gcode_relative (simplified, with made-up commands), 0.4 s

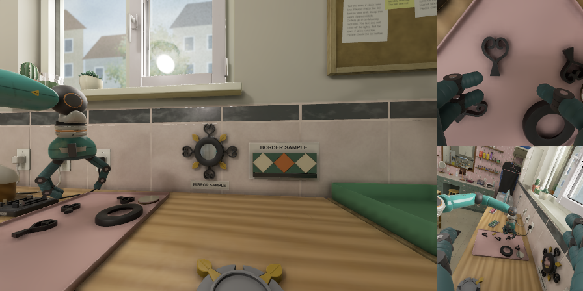R 427 -204 1363, 5 100 -7, 95 -2 32, 126, tips 0 -75 146, 12 74 147, -12 74 147. L 561 433 920, 16 6 -99, 70 -71 7, 61, tips 0 40 139, 12 -39 140, -12 -38 140. Base. Head 6 0. Camera 192 10 1040, 99 11 0, 11 -99 0

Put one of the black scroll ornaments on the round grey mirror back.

T2 G91 G1 X13.1 Y36.3 Z-22.7 A0.1 B1.4 C0.0 S61.1
